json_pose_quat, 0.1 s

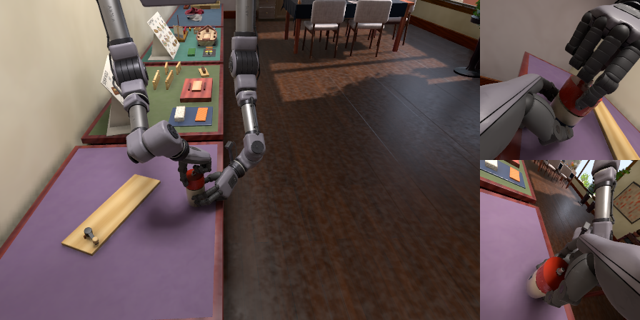R 377 -34 105, 1 0 -100, -57 82 -1, 40, tips 14 7 124, 24 81 126, 5 43 74, -11 40 66, -27 38 59. L 375 -33 40, -16 -91 -38, -98 18 0, 54, tips 15 -14 124, 24 -83 125, 5 -83 126, -12 -43 56, -28 -40 51. Base. Camera 1152 -79 706, -79 20 -58, 24 97 -1
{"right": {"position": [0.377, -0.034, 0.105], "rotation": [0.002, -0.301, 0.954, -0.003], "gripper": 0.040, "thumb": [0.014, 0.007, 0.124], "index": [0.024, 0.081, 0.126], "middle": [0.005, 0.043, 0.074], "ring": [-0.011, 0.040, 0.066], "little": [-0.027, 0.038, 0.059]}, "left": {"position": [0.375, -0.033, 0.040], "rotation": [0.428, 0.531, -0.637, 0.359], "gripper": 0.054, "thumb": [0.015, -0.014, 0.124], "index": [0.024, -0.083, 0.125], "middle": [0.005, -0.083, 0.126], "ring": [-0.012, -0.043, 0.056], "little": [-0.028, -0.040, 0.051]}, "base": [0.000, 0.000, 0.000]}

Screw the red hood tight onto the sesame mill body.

{"right": {"position": [0.377, -0.036, 0.105], "rotation": [0.002, -0.105, 0.995, -0.003], "gripper": 0.031, "thumb": [0.015, 0.019, 0.124], "index": [0.023, 0.069, 0.125], "middle": [0.005, 0.043, 0.073], "ring": [-0.011, 0.040, 0.065], "little": [-0.027, 0.038, 0.058]}, "left": {"position": [0.374, -0.033, 0.040], "rotation": [0.428, 0.531, -0.637, 0.360], "gripper": 0.040, "thumb": [0.019, -0.060, 0.108], "index": [0.023, -0.059, 0.120], "middle": [0.004, -0.060, 0.120], "little": [-0.027, -0.039, 0.051]}}
